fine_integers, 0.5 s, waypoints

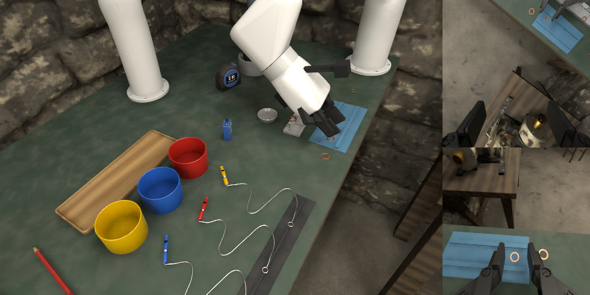R 354 108 55, 41 61 -67, 83 -56 0, 36. L 453 324 229, 6 -15 -99, -100 2 -7, 89. Camera 834 -130 470, -72 0 -69, 8 99 -9
35387,10794,5463,-22696,-12067,-9994,3589,45290,32424,22918,21404,-22031,2342,8900

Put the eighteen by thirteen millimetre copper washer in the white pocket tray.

35168,11050,5063,-22634,-12039,-10059,3588,45230,32471,22926,21409,-22038,2345,8900
